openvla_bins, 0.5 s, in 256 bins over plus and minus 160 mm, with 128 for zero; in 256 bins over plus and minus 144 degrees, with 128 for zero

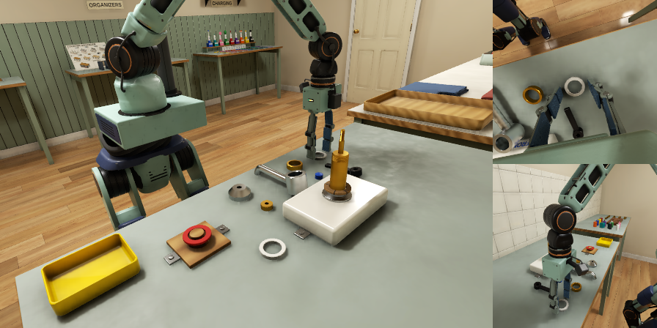R 215 -47 846, 6 90 44, 76 -33 56, 62. Base. Camera 374, -6 -90 -44

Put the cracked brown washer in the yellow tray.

122 56 90 128 128 128 114 128 128 128
